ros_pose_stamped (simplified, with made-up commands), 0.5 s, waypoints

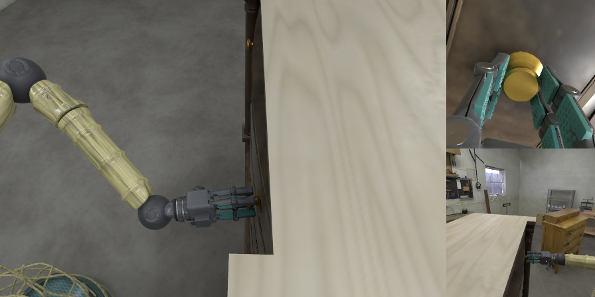R 596 -761 84, 50 -86 2, 13 10 99, 38. Camera 288 -892 772, 51 30 -81, 43 -90 -6
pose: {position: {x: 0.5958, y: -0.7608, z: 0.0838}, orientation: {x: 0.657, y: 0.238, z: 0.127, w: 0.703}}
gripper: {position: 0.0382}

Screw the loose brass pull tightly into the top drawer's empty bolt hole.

pose: {position: {x: 0.5959, y: -0.7622, z: 0.0797}, orientation: {x: 0.704, y: -0.001, z: 0.361, w: 0.612}}
gripper: {position: 0.0332}
